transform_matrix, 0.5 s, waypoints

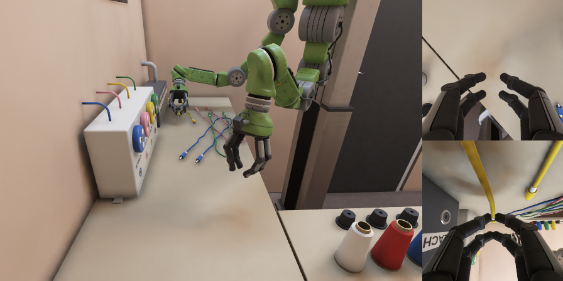R 576 -55 72, 0 85 -53, -100 0 -1, 3, tips 18 -8 147, 18 11 146, -18 6 145, -18 -5 145. L 381 543 137, 17 20 -97, 73 -68 -1, 24, tips 18 20 146, 18 -20 147, -18 -20 147, -18 20 146. Base. Camera 507 1030 474, -8 -88 -47, -100 8 2
right matrix: 0.005 -1.000 0.002 0.576 -0.529 -0.001 0.849 -0.055 -0.849 -0.005 -0.529 0.072; gripper: 0.003; thumb: 0.018 -0.008 0.147; index: 0.018 0.011 0.146; middle: -0.018 0.006 0.145; ring: -0.018 -0.005 0.145
left matrix: 0.657 0.735 0.168 0.381 0.707 -0.678 0.201 0.543 0.262 -0.014 -0.965 0.137; gripper: 0.024; thumb: 0.018 0.020 0.146; index: 0.018 -0.020 0.147; middle: -0.018 -0.020 0.147; ring: -0.018 0.020 0.146
base: 0.000 0.000 0.000

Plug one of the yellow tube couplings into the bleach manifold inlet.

right matrix: -0.190 -0.938 0.292 0.574 -0.506 0.348 0.789 -0.053 -0.841 0.002 -0.541 0.102; gripper: 0.000; thumb: 0.018 0.011 0.137; index: 0.018 -0.016 0.133; middle: -0.018 -0.017 0.132; ring: -0.018 0.017 0.132
left matrix: 0.657 0.734 0.168 0.381 0.707 -0.678 0.201 0.543 0.262 -0.013 -0.965 0.137; thumb: 0.018 0.020 0.147; ring: -0.018 0.020 0.147
